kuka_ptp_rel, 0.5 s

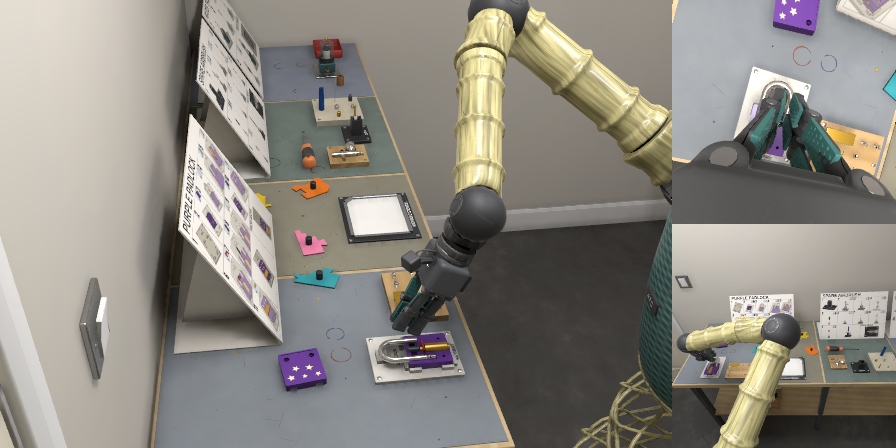R joints 126 18 67 118 -90 -63 87, 639 114 82, 43 8 -90, 20 -98 1, 9. Torso joints 478. Base. Camera 678 1081 930, 7 -83 -56, -100 -8 -1

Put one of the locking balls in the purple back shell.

PTP_REL {A1 -0.99, A2 -2.10, A3 -0.16, A4 -0.95, A5 -1.00, A6 0.37, A7 1.66}
GRIP(5.4)
SET_torso({t1 1.0})
